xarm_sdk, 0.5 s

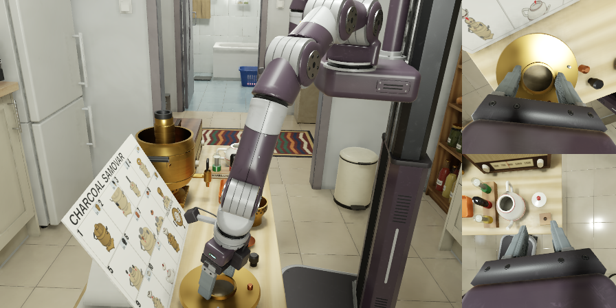R 343 -257 186, 47 17 -87, 35 -94 0, 46. L 293 590 52, 22 -9 -97, -37 -93 0, 70. Base. Camera 122 1208 608, 21 -90 -38, -97 -24 2
right.set_servo_cartesian([342.6, -257.0, 185.5, 179.8, -29.8, 20.4])
right.set_gripper_position(414)
left.set_servo_cartesian([292.5, 590.4, 52.5, 179.9, -13.8, -21.6])
left.set_gripper_position(630)
base.move(0.0, 0.0, 0.0)

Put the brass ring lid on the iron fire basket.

right.set_servo_cartesian([342.6, -257.5, 185.4, 179.9, -29.8, 20.3])
left.set_servo_cartesian([304.7, 571.7, 86.6, 180.0, -13.8, -21.8])
left.set_gripper_position(540)
base.move(0.1, 0.0, 0.0)
